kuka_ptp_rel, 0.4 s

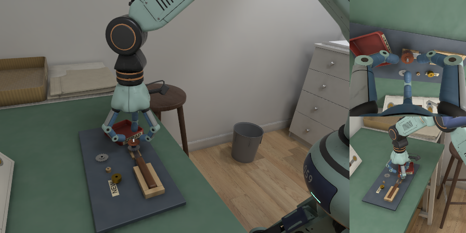R joints 1 35 87 1 49 -97, 544 -5 59, 0 1 -100, -10 99 1, 42, tips 0 -29 132, 25 14 133, -25 14 133. Torso joints 269. Base. Camera 426 492 396, 3 -88 -48, -100 -5 4

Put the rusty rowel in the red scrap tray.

PTP_REL {A1 0.09, A2 1.18, A3 0.66, A4 0.04, A5 -1.84, A6 -0.13}
GRIP(41.4)
